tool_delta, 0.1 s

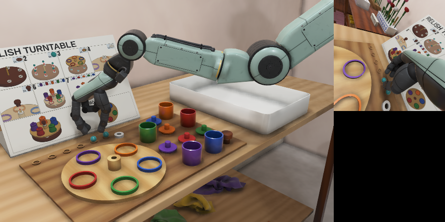R -211 389 825, 1 100 0, -99 1 11, 24, tips 19 35 149, 31 77 150, 8 77 150, -13 49 80. Base. Camera 1245, 0 38 92, 100 1 0

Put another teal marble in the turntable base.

R500500518500500500500t500500500m500500500r500500500 B500500500
